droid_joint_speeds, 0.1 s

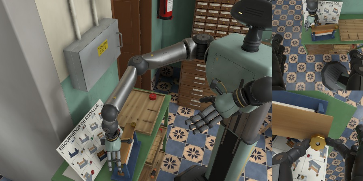R joints 85 20 -106 57 -72 6 68, 648 -189 205, 0 1 -100, 48 88 1, 26, tips 0 -22 144, 23 79 145, 0 21 146, -23 78 145. L joints 103 62 -53 142 -71 17 -142, 415 91 620, 40 -62 -68, -85 -53 -2, 126, tips 0 76 145, 23 -74 147, 0 -74 147, -23 -74 147. Torso joints 940. Base. Camera 890 467 1195, -39 -67 -63, -85 53 -3

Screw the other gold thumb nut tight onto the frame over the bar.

[0.15, -0.08, -0.31, 0.00, 0.10, 0.24, 2.07, 0.91, 0.000, 0.000, 0.000, 0.000, 0.000, 0.000, 0.000, 0.000, 0.000, 0.000, 0.000, 0.000, 0.03, -0.01, 0.01, -0.03, -0.02, 0.04, 0.00, 0.00, 0.000, 0.000, 0.000, 0.000, 0.000, 0.000, 0.000, 0.000, 0.000, 0.000, 0.000, 0.000, -0.016, 0.000, 0.000, 0.00]
